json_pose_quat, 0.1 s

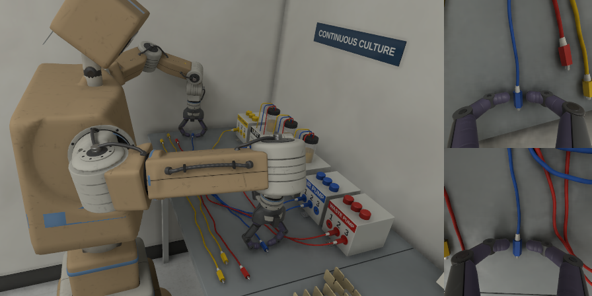R 419 -201 0, -1 0 -100, 100 0 -1, 25, tips 0 -21 130, 0 20 131. L 419 515 0, 0 0 -100, -95 30 0, 24, tips 0 21 130, 0 -20 130. Base. Camera 40 -762 635, 34 82 -46, 93 -35 7
{"right": {"position": [0.419, -0.201, 0.000], "rotation": [0.002, -0.707, -0.707, 0.002], "gripper": 0.025, "thumb": [0.000, -0.021, 0.130], "index": [0.000, 0.020, 0.131]}, "left": {"position": [0.419, 0.515, 0.000], "rotation": [0.001, 0.592, -0.806, -0.002], "gripper": 0.024, "thumb": [0.000, 0.021, 0.130], "index": [0.000, -0.020, 0.130]}, "base": [0.000, 0.000, 0.000]}

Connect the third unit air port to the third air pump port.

{"right": {"position": [0.419, -0.201, -0.003], "index": [0.000, 0.021, 0.131]}, "left": {"position": [0.418, 0.515, -0.004], "rotation": [0.000, 0.592, -0.806, -0.001], "index": [0.000, -0.021, 0.131]}}
